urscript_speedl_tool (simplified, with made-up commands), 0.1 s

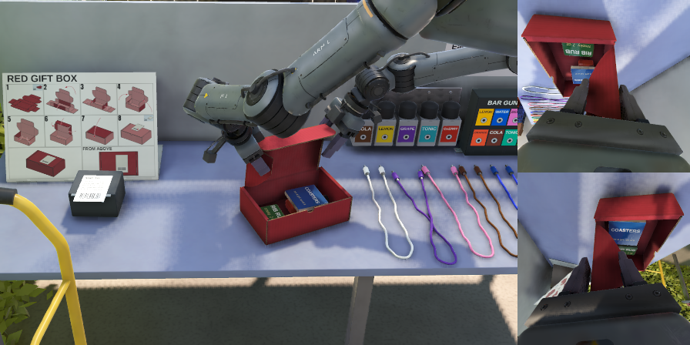R 183 829 1375, -54 84 -4, 44 24 -87, 52. L 17 829 1292, 37 84 39, -40 -23 89, 52. Base. Camera 997, 1 56 83, 100 -2 0

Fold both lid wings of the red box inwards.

right: speedl(in_tool([0.009, 0.031, -0.007, 0.00, 0.00, 0.00]), a=5)
right: rq_move(114)
left: speedl(in_tool([0.012, -0.033, -0.003, -0.16, 0.04, 0.01]), a=5)
left: rq_move(113)
set_base([0.000, 0.000, 0.00])
